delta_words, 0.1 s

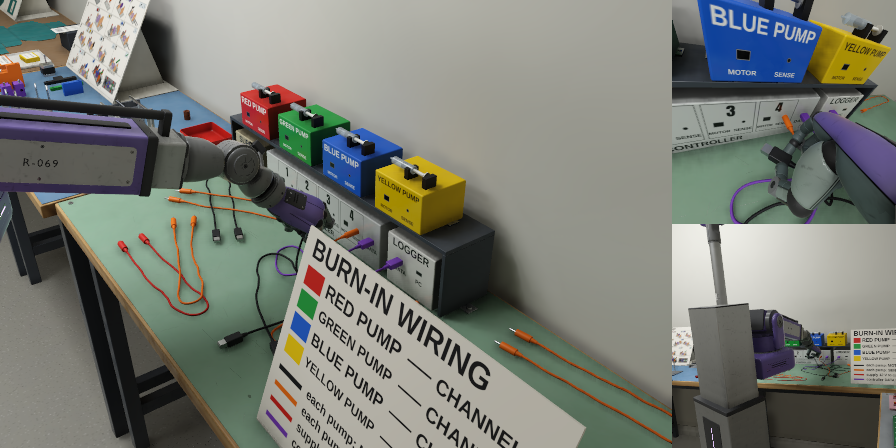R -60 665 1085, 0 93 36, 99 5 -11, 0, tips 19 35 105, 19 59 104, 7 32 69, -8 29 64, -17 31 56. Base. Camera 1530, 0 51 86, 100 1 0

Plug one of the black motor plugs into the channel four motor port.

R right 2 down 3 away 2 tipaway 1 cw 11t503519486i504481487r499500499l501500501
